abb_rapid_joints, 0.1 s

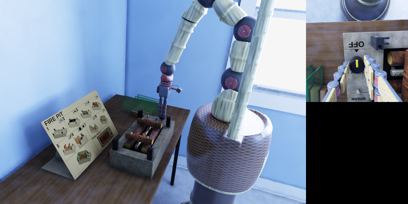R joints 8 -1 47 114 1 19 -17, 394 -46 153, 0 0 -100, -16 99 1, 32. Torso joints 284. Base. Camera -61 1087 793, 38 -82 -43, -89 -45 8
MoveAbsJ [7.6,-0.5,46.8,114.4,1.0,19.2,-17.5], vmax, fine, tool0;
g_MoveTo 32.3;
Set_torso [284.4];
Set_base [0.0,0.0,0.0];

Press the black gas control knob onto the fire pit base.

MoveAbsJ [7.7,0.2,47.4,114.0,1.2,18.2,-17.9], vmax, fine, tool0;
g_MoveTo 0.0;
